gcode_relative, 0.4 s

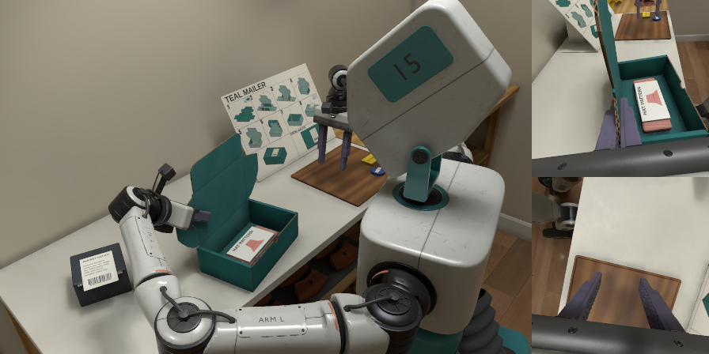R 402 -375 909, 2 11 -99, 99 -15 1, 64. L 551 65 952, 0 -79 -61, -100 0 0, 3. Base. Camera -58 747 1606, 45 -72 -52, -86 -50 -5

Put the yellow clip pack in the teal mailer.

T1 G91 G1 X-21.1 Y-89.6 Z-7.1 A1.6 B-0.1 C-2.1 S59.8
T2 G91 G1 X0.0 Y0.0 Z0.0 A0.0 B0.0 C0.0 S0.4
